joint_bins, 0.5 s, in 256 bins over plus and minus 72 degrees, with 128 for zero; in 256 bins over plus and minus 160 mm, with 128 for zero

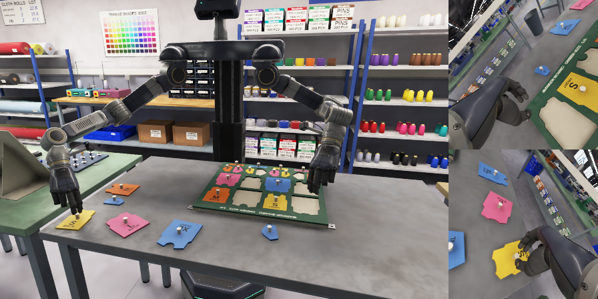R joints 41 63 -62 34 88 -66 -71, 628 -337 48, 0 0 -100, 64 77 0, 22, tips 15 28 124, 24 66 125, 6 65 125, -10 40 66, -22 39 60. L joints 97 62 -88 94 79 -60 -27, 433 419 117, 0 0 -100, -94 34 0, 22, tips 15 -28 125, 24 -65 125, 6 -66 126, -10 -40 66, -22 -39 59. Torso joints 666. Base. Camera 1248 338 513, -91 -25 -33, -26 97 -1

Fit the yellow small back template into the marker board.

125 126 130 121 129 131 122 59 128 128 128 128 128 128 128 128 128 128 128 128 128 128 128 128 128 128 128 128 128 128 58 128 128 128 128 128 128 128 128 128 128 128 128 128 128 128 128 128 128 128
